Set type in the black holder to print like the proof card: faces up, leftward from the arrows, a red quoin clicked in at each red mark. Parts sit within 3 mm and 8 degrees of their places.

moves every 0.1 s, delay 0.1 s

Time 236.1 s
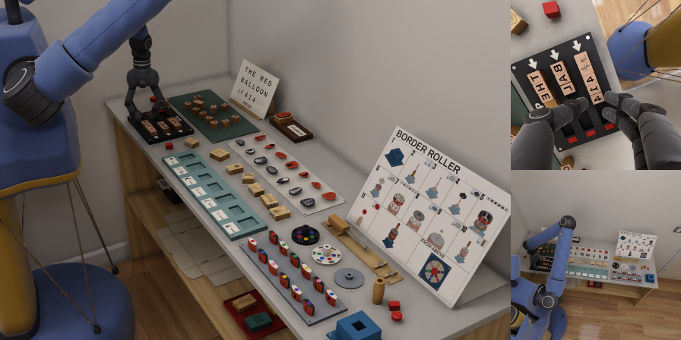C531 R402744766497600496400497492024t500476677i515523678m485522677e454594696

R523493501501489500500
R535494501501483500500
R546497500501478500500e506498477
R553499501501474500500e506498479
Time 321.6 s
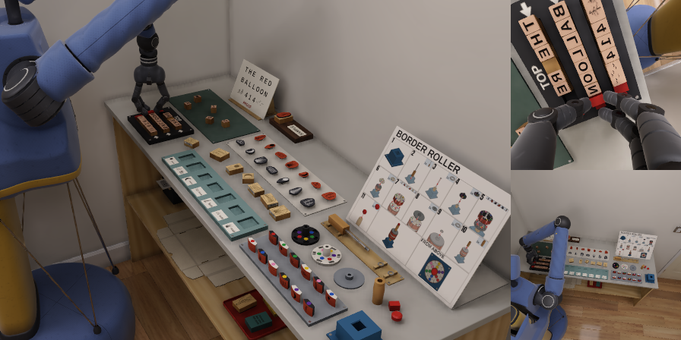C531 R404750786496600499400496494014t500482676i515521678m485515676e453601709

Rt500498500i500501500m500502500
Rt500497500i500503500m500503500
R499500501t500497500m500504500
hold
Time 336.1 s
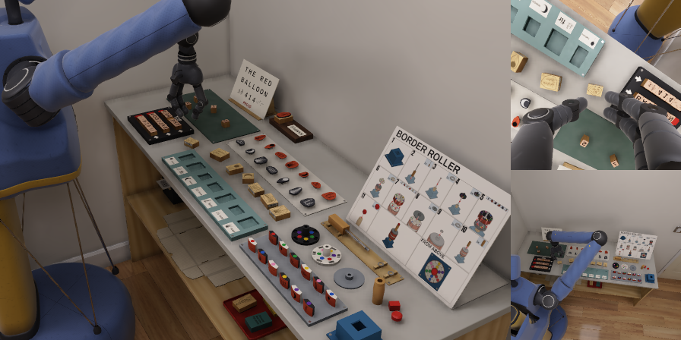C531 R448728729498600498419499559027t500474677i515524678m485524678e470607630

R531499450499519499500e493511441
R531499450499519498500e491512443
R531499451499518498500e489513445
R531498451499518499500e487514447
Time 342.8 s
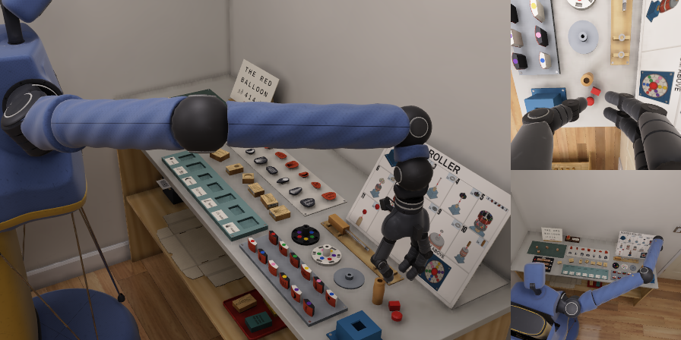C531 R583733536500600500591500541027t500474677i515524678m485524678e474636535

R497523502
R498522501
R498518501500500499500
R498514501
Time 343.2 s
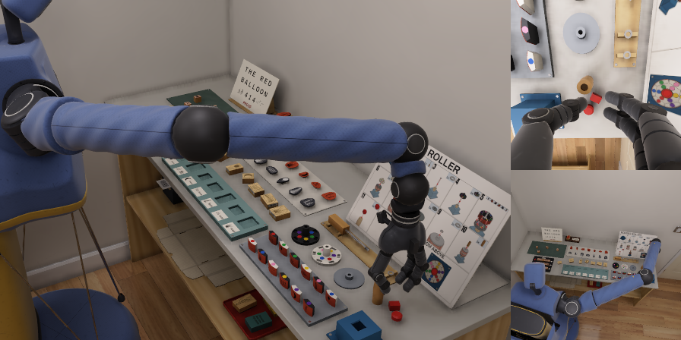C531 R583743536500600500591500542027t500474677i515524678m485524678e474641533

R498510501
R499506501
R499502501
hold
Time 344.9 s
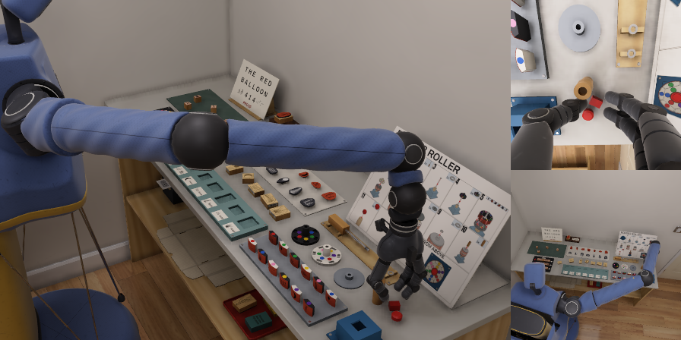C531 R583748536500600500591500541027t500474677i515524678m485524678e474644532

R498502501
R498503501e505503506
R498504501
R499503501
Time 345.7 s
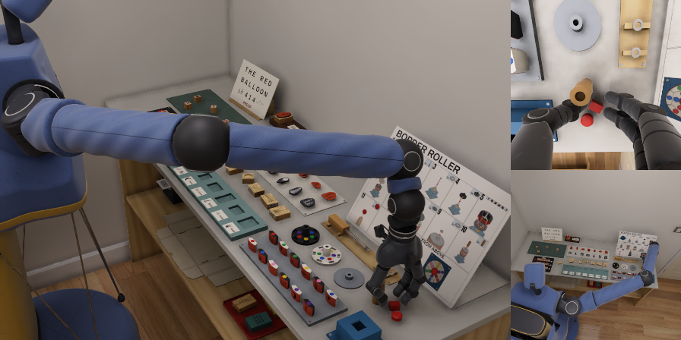C531 R583752536500600500591500542027t500474677i515524678m485524678e474644532

hold
Rt500505500i500496500m500496500
R498498501t500506500i500495500m500495500
Rm500495500
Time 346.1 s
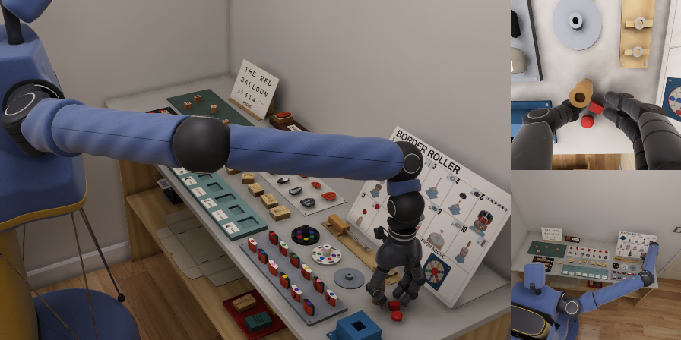C531 R582753536500600500591500541026t500475677i515524678m485524678e474645532

Rt500501500i500499500m500499500
Rt500504498i500498499m500497499
Rt500507497i500496498m500495498
Rt500508497i500495498m500494498
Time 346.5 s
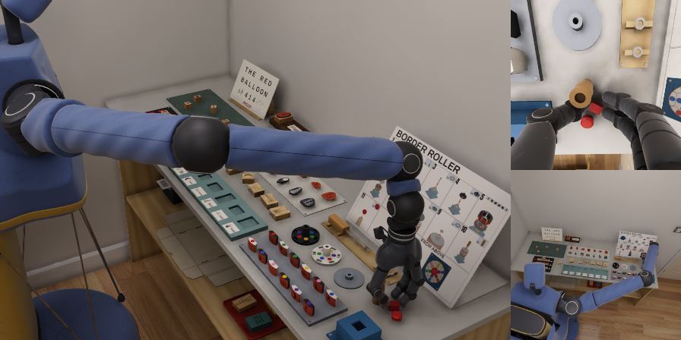C531 R582753536500600500591500541018t500480676i515519678m485521678e474645532

hold
Rm500493498
Rm500492498
Ri500499500
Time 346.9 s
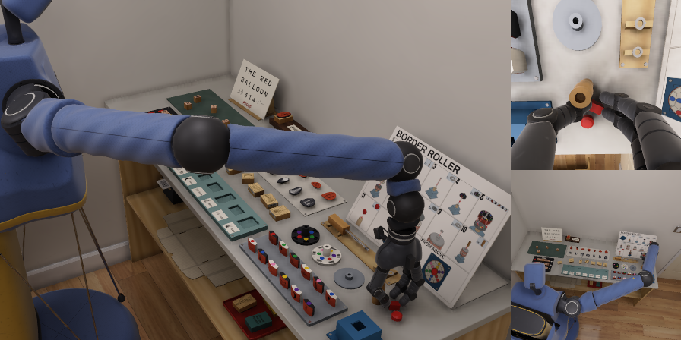C531 R582753536500600500591500541014t500482676i515515676m485521678e474645532

R499497501
R499491500
R499484499
R499477499
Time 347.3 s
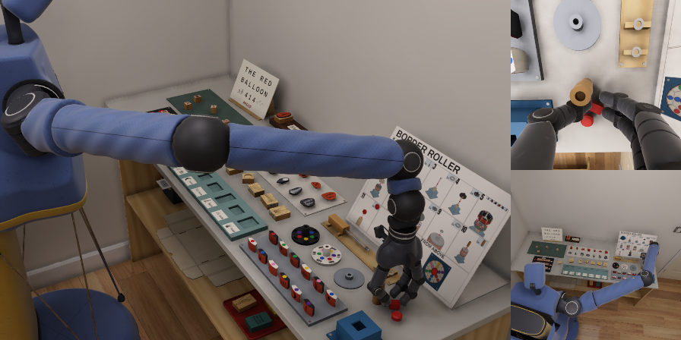C531 R583751536500600500591500541013t500482676i515515676m485521678e474645532

R499473499
R499469500
R499468500
R499465501e505487513
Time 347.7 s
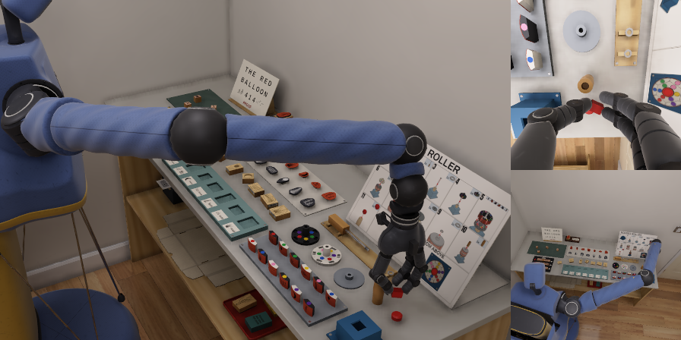C531 R583740535500600501591499542013t500482676i515514676m485521678e473641532

R498466502e505485514
R494475507t500505499m500491497e502491507
R488489513500499500500e499498498
R479496522500498500500
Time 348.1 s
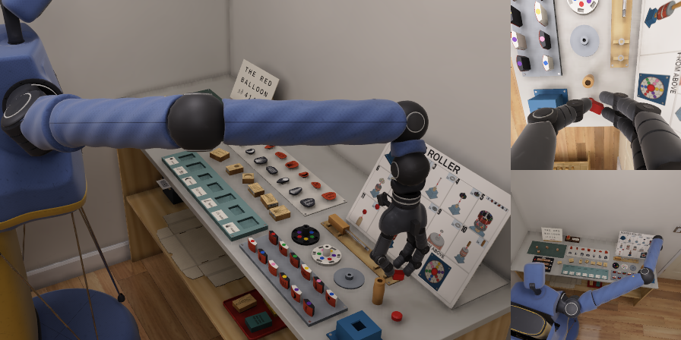C531 R582729537500600501591499542013t500482676i515514676m485521678e472634534

R471496531500498500500
R463494540500497500500e484498480
R459493546500497500500e484496482
R457494550501497500500e486496485
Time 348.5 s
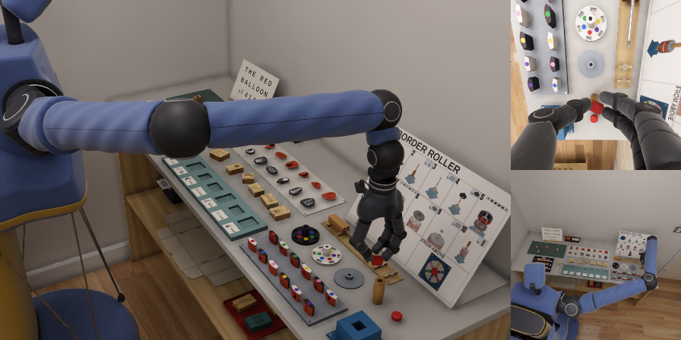C531 R567728553501600500589499546013t500482676i515514676m485521678e462632523

R457496551501497501500e488498488
R457498550501497501500e492500492
R458498550501497501500e495501494
R458498550501497501500e497501496
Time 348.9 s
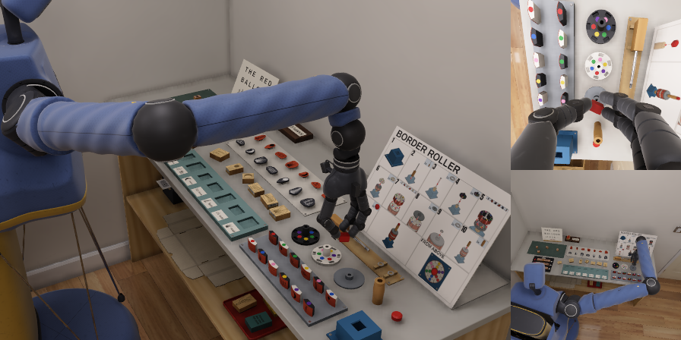C531 R550727574502600500587499549013t500482676i515514676m485521678e457630518

R458498551501497501500
R459499552501497501500e502499503
R459499552501497501500i500499500m500490496e504496506
R459498551501496501500e505495508
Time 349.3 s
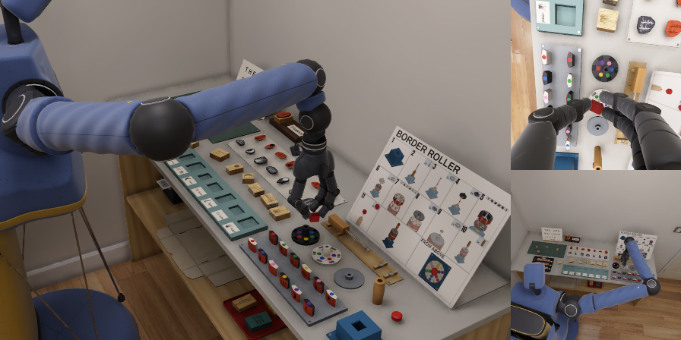C531 R536727592502600500585499553013t500482676i515514676m485521678e457630518

R460498552501497501500e505485513
R460499553501497501500e506479518
R460498553501497501500e508481520
R460499553501497501500e511488520
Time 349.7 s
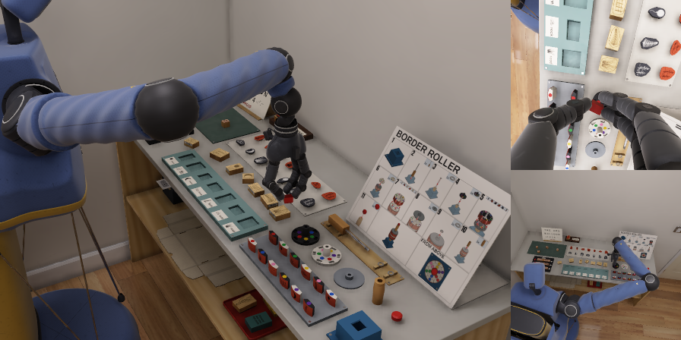C531 R520727614502600500583499556013t500481677i515514676m485520678e459623524

R461499552501497500500e513490523
R462499552501496500500e515490526
R462499553501496501500e516489530
R462498554501497501500e517489534
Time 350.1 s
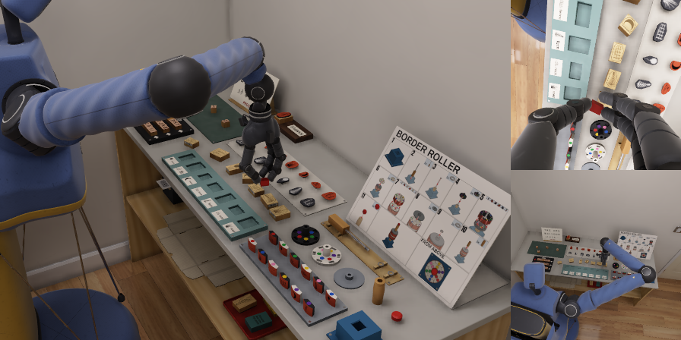C531 R502727638502600500579498561013t500481677i515514676m485520678e466615539

R462498554501497501500e517489537
R462499554501497501500e517489540
R462499555501497501500e517489544
R463499555501497501500e516490546
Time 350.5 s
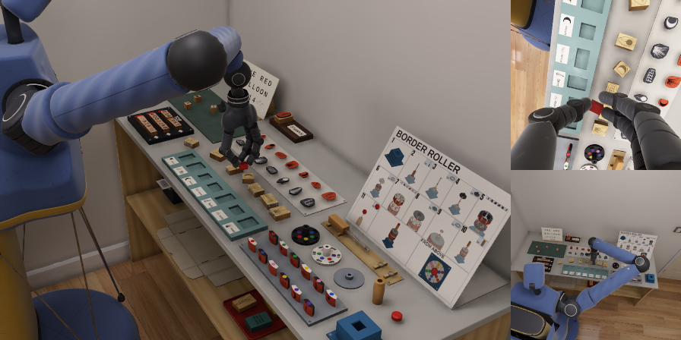C531 R487727660502600500577498564013t500481677i515514676m485520678e473608558

R463499555501497501500e515491548
R463499556501497500500e514492552
R464498556501496500500e512492554
R465499555e510493554
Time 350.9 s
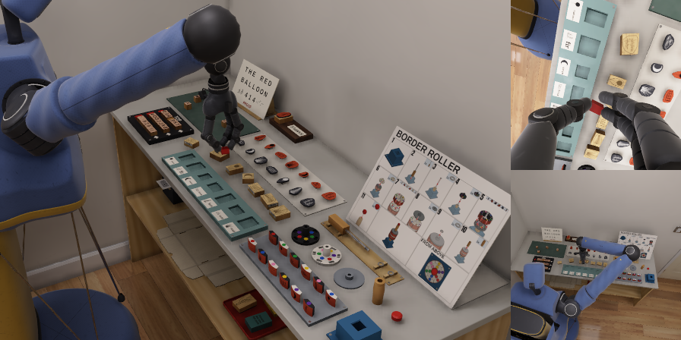C531 R472726682503600500574498568013t500481677i515514676m485520678e478603581

R465499553501497501500e512501554
R466499554501497500500e512506554
R466499555501496500500e507504557
R466499555501497500500e501499559
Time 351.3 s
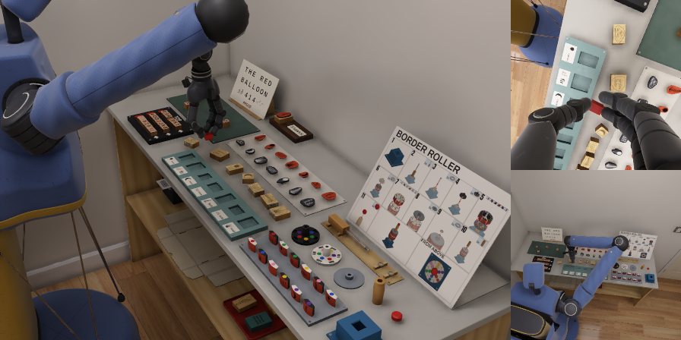C531 R459726704503600500571498571013t500481677i515514676m485520678e482602606

R466499555501497500500e498498559
R469499550501497500500e501507553
R473499544501497500500e513531544
R475499541501498500500e522552542
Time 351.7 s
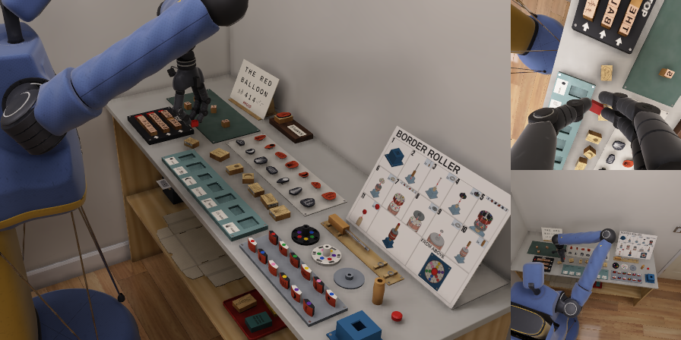C531 R447726723503600501568497573013t500481677i515514676m485520678e481602625

R473500546501497500500e520561552
R469500553500497500500e508550561
R466499557500497500500e494530564
R466499557500497499500e482508561
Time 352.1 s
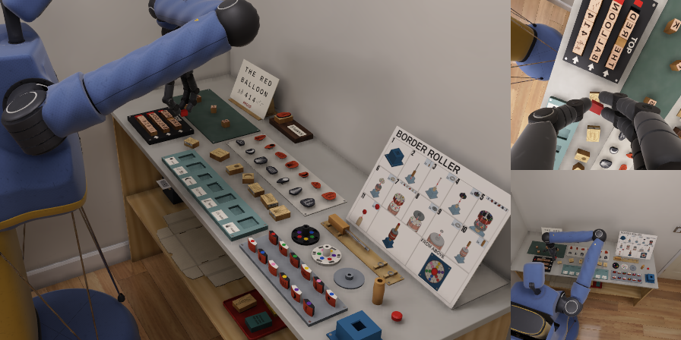C531 R436726743502600501565498576013t500481677i515514676m485520678e487622647

R467501556501497499500e472489556
R468505556501497499500e465481553
R470510556501497500500e461481552
R471516555501496500500e464493551
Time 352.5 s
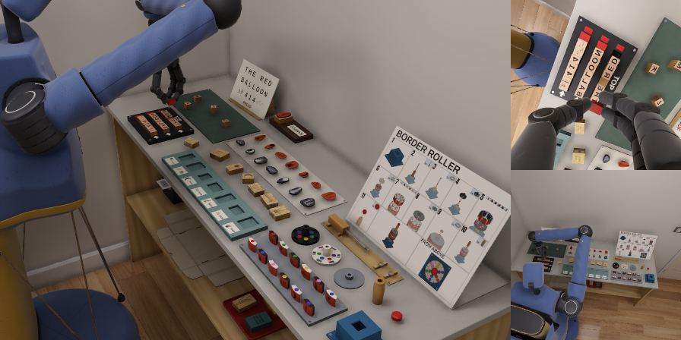C531 R421729770503600501561498579013t500481677i515514676m485520678e471618678

R474519551e470506548
R478520543501498500500e477514541
R484515531501498500500
R490510519
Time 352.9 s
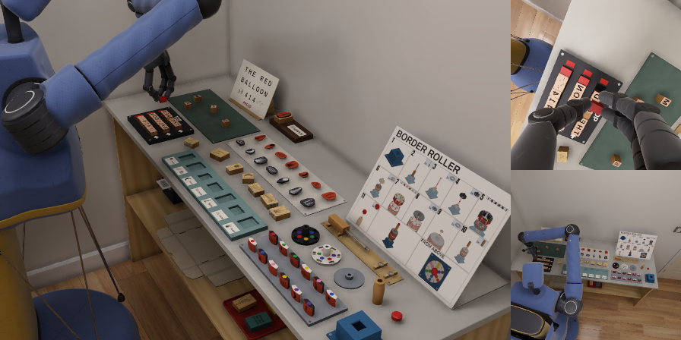C531 R413736787503600500559498581013t500481677i515514676m485520678e462620693

R496504508
hold
R500499498
hold
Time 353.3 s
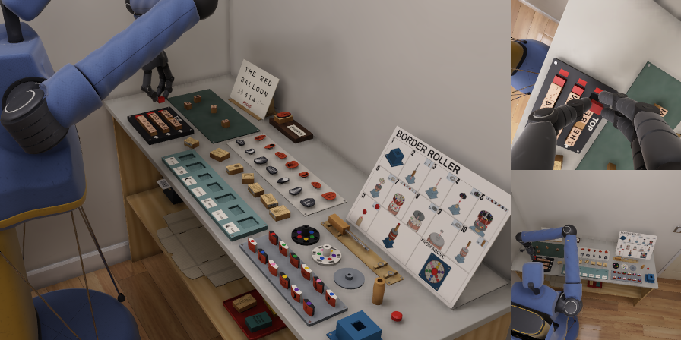C531 R411738790503600501558497581013t500481677i515514676m485520678e459622698

hold
hold
R500499499
R501500499
hold
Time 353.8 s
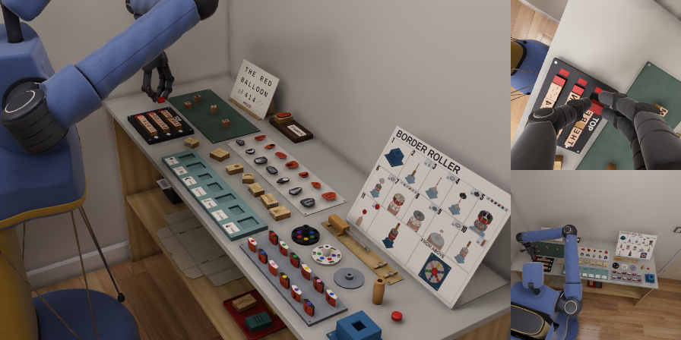C531 R411738790503600501558497581013t500481677i515514676m485520678e459622698

hold
hold
R499508500502499500500
R499518501503498501500
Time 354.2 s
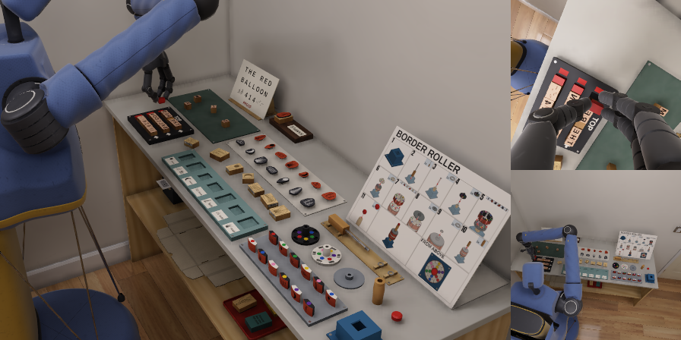C531 R411738790503600502558497581013t500481677i515514676m485520678e459622698

R499521501
R500516500
R499509499
R499505499
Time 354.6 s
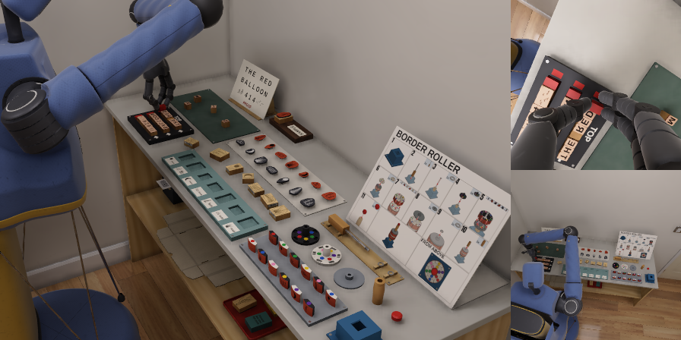C531 R412746791502600504557496582013t500481677i515514676m485520678e462628698

hold
R499500500
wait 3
R500499498
R501500497
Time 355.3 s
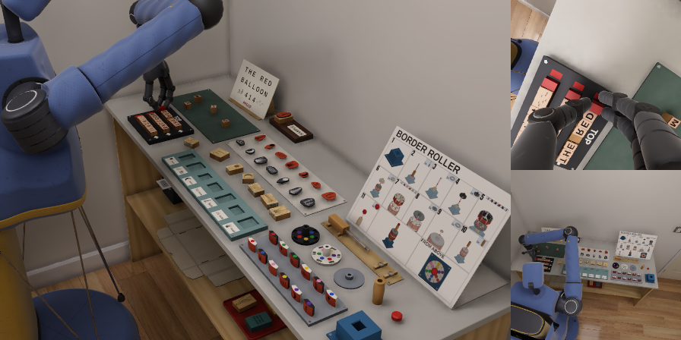C531 R411747791502600504557496582013t500481677i515514676m485520678e462629699

R502501496
R501501497
R500502498
R498502500e500501500
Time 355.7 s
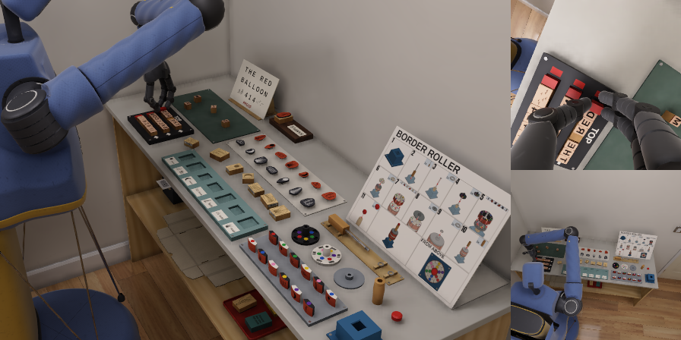C531 R412748790502600504557496582013t500481677i515514676m485520678e463629698

R498503500e500501500
R499503500t500504498m500494498e500502501
Rt500501499m500498499
R500500500t500499500i500501500m500501500
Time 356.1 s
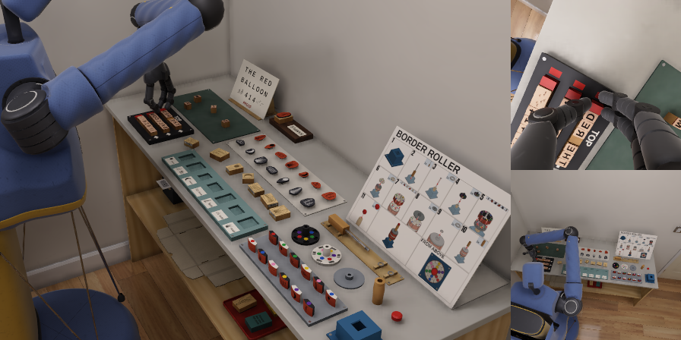C531 R412750790502600504557496582013t500481677i515514676m485520678e463630698

R500499500t500498500i500502500m500502500
Rt500497500i500504500m500503500
hold
Rm500501500
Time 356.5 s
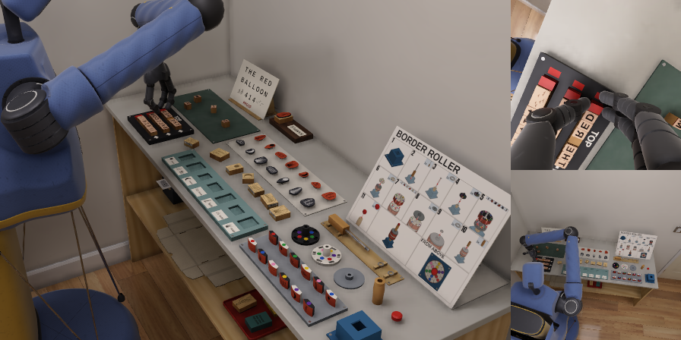C531 R412750790502600504557496582018t500479676i515516676m485523678e463630698

R500497499m500499500
R499489499
R500481500
R505483505502500499500t500498500i500502501
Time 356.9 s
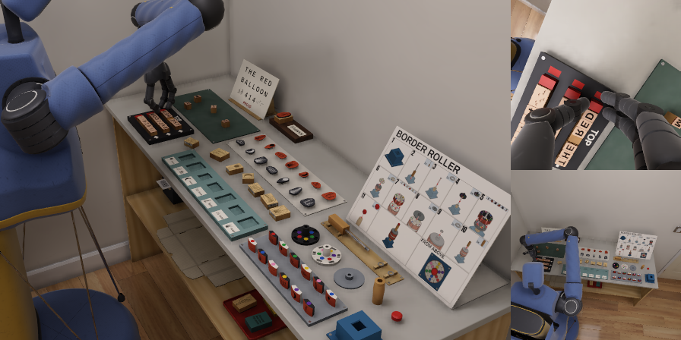C531 R412747790502600504557496582020t500478676i515517676m485523678e462628697

R511491510503500497500i500503501
R512499510503500497500t500499500i500504501
R508502508i500503501
R503506504e500503502
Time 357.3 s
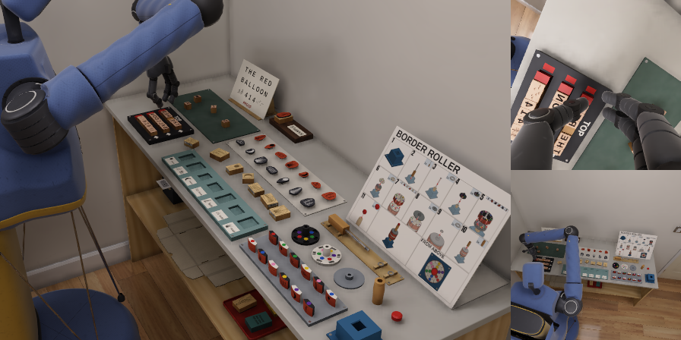C531 R416744793505600507556492582022t500476676i515520677m485522678e462627697

R500508501500500500500
R499509499i500501501
R500508499
R500509499t500499501
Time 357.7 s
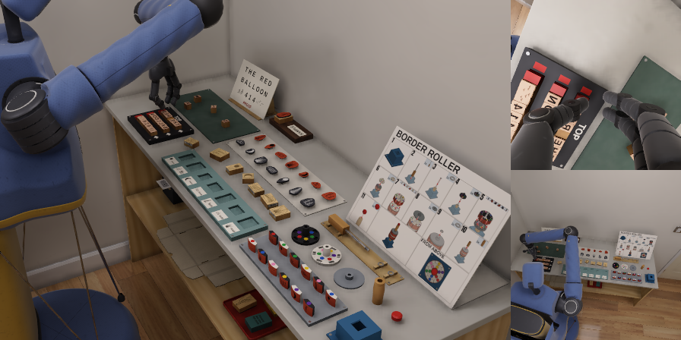C531 R417747794505600507556492582022t500478675i515522678m485522678e462628698

R500510500
Rt500497502
hold
R501509501t500496503
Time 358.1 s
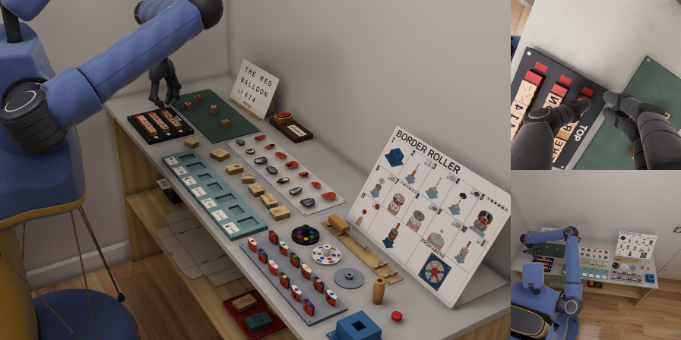C531 R417748794504600506557493582021t500479675i515522678m485522678e462629698

Rt500495503
Rt500495504
R500504501
R500499500t500489504i500505500m500505500
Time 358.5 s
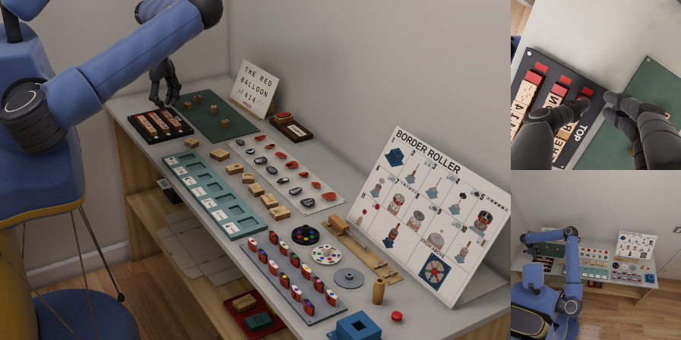C531 R417748794504600506557493582021t500478675i515522678m485522678e462629698

R500492500t500478503i500513500m500514500
R500486499t500467500i500521499m500521500
R499485496501498499500t500472498i500519500m500519500e500489494
R500487491500496500500t500483498e501489492
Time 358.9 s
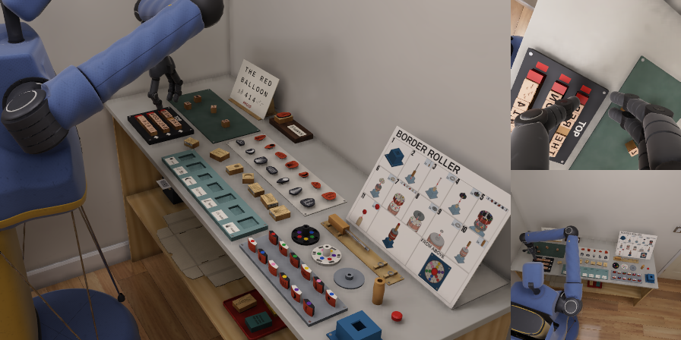C531 R418744794505600507556492582060t500454678i515537678m485537678e462627697

R501485485499493500500t500501499
R503480479498489500500t500508500
R504475473497486501500
R504471469497484501500
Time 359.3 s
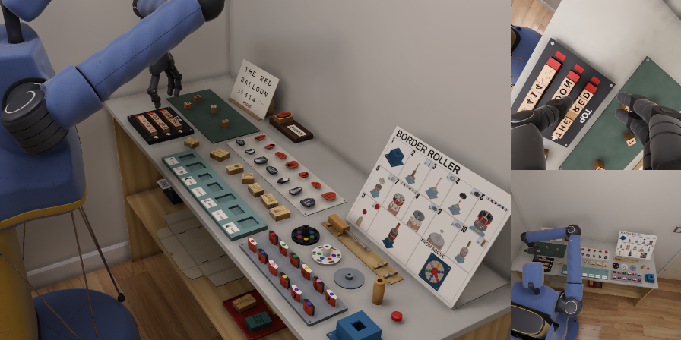C531 R418737787504600506546493589072t500450677i515545678m485545678e463621692

R504470467497483501500
R504470467496483501500e505475471
R503473470496484501500e503476474
R503476475497486501500e503480476
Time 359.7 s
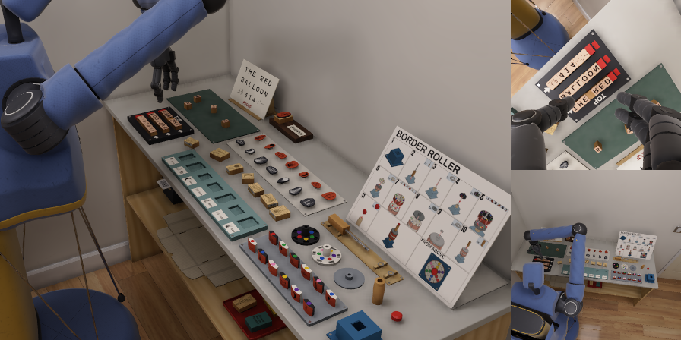C531 R420724772501600502520497598070t500452677i515545678m485545678e467609677

R502483482498490501500
R501488489498494501500
R499494495
hold
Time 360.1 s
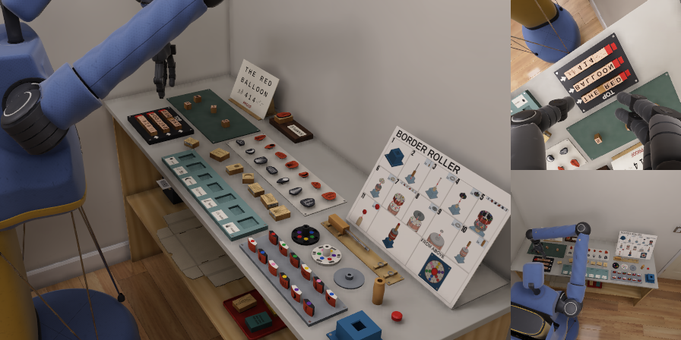C531 R421719766500600501510499600070t500452677i515545678m485545678e467605672

R499500500
hold
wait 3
R498500501
hold
